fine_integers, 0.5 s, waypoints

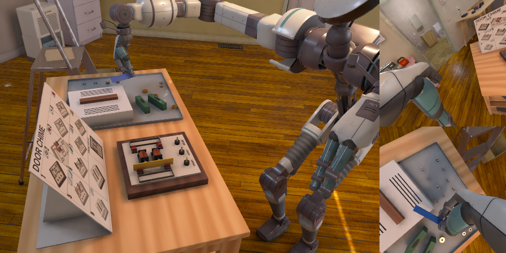R 547 -685 105, 1 73 -68, -1 -68 -73, 0, tips 21 49 153, 33 66 154, 9 68 154. L 617 291 294, 0 0 -100, -100 -9 0, 119, tips 22 14 152, 30 -130 154, 6 -130 154. Base. Camera 1180 470 732, -54 -62 -57, -78 63 5
54710,-68529,10543,-23186,172,-17,0,2113,4891,15313,3343,6624,15447,893,6751,15363,61745,29089,29424,-23179,21192,-52,11900,2154,1357,15193,2991,-12964,15358,582,-13018,15446,0,0,0

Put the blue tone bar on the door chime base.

50821,-72932,10068,-26809,-5441,1097,0,2305,6833,14561,3180,5765,15084,822,6038,15035,61721,29111,29433,-23181,21195,-62,11900,2154,1357,15193,2991,-12964,15358,582,-13018,15446,1,5,2
